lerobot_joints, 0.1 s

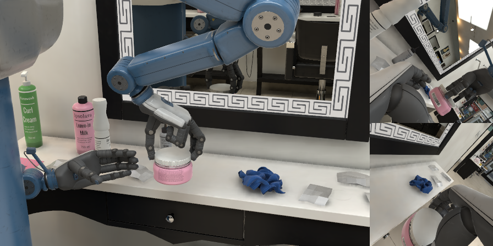R joints 9 72 -82 140 0 -102 152, 242 -408 167, 0 1 -100, 35 -94 -1, 98, tips 23 8 177, 33 126 178, 8 128 178, -14 61 80, -31 60 72. L joints -3 18 -75 77 13 40 82, 202 -241 119, -26 -96 13, -97 25 -6, 136, tips 21 16 175, 30 -148 177, 5 -149 178, -18 -150 173, -39 -144 147. Torso joints 680. Camera -983 -801 746, 90 26 -35, 27 -96 -1
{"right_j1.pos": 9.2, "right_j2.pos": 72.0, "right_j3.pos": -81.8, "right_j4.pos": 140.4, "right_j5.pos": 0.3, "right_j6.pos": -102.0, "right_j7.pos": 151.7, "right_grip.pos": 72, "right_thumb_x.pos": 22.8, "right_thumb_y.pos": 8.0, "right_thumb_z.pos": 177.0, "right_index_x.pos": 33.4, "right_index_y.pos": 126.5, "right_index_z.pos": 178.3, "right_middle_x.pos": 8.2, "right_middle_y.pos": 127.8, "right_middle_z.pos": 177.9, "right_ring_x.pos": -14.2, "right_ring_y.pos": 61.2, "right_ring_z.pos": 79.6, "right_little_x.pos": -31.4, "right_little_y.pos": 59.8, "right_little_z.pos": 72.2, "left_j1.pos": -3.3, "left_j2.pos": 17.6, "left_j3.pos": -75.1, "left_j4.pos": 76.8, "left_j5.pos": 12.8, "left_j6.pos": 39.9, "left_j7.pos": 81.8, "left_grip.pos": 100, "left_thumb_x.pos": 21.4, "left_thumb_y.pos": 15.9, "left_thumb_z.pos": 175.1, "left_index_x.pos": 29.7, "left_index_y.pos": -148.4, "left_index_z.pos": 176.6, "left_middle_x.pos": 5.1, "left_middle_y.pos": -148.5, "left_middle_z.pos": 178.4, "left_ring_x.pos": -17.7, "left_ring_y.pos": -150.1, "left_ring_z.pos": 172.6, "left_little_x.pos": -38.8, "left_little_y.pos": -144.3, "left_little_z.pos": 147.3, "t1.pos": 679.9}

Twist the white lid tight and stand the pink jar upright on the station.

{"right_j1.pos": 14.2, "right_j2.pos": 73.0, "right_j3.pos": -79.8, "right_j4.pos": 136.6, "right_j5.pos": 5.5, "right_j6.pos": -97.7, "right_j7.pos": 148.3, "right_grip.pos": 61, "right_thumb_x.pos": 21.9, "right_thumb_y.pos": 39.0, "right_thumb_z.pos": 175.0, "right_index_x.pos": 32.1, "right_index_y.pos": 110.1, "right_index_z.pos": 178.3, "right_middle_x.pos": 8.3, "right_middle_y.pos": 113.6, "right_middle_z.pos": 176.7, "right_ring_x.pos": -14.6, "right_ring_y.pos": 60.8, "right_ring_z.pos": 79.7, "right_little_x.pos": -30.7, "right_little_y.pos": 59.4, "right_little_z.pos": 72.2, "left_j1.pos": -3.2, "left_j2.pos": 17.9, "left_j3.pos": -75.2, "left_j4.pos": 76.6, "left_j5.pos": 12.8, "left_j6.pos": 40.6, "left_j7.pos": 82.1, "left_grip.pos": 100, "left_thumb_x.pos": 21.4, "left_thumb_y.pos": 16.6, "left_thumb_z.pos": 175.0, "left_index_x.pos": 29.7, "left_index_y.pos": -148.9, "left_index_z.pos": 176.5, "left_middle_x.pos": 5.1, "left_middle_y.pos": -148.7, "left_middle_z.pos": 178.4, "left_ring_x.pos": -17.6, "left_ring_y.pos": -150.3, "left_ring_z.pos": 172.6, "left_little_x.pos": -39.4, "left_little_y.pos": -146.9, "left_little_z.pos": 145.8, "t1.pos": 680.3}
